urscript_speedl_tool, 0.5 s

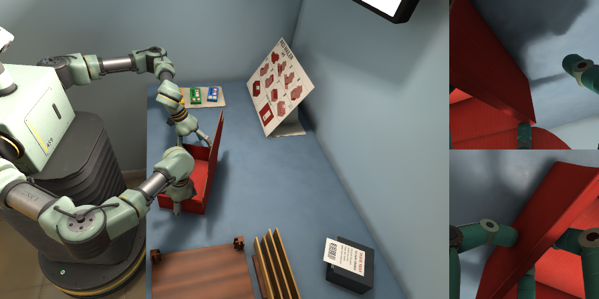R -108 833 501, -4 100 5, 10 -4 99, 6, tips 0 -15 133, 7 7 131, -5 6 131. L -60 808 752, 42 90 -11, 6 9 99, 94, tips 0 51 147, 41 -25 147, -57 -33 145. Base. Camera 870, 4 74 67, 100 -5 0

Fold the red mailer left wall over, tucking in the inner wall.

speedl(in_tool([-0.001, 0.000, 0.000, 0.00, 0.00, 0.00]), a=5) # right
rq_move(255) # right
set_thumb([0.000, 0.000, 0.002]) # right
set_index([0.002, 0.000, 0.000]) # right
set_middle([-0.002, 0.000, 0.002]) # right
speedl(in_tool([-0.003, 0.006, -0.001, 0.00, 0.00, 0.02]), a=5) # left
rq_move(113) # left
set_thumb([0.000, 0.000, 0.000]) # left
set_index([0.004, -0.001, -0.002]) # left
set_middle([0.028, 0.016, -0.010]) # left
set_base([0.000, 0.000, 0.000])
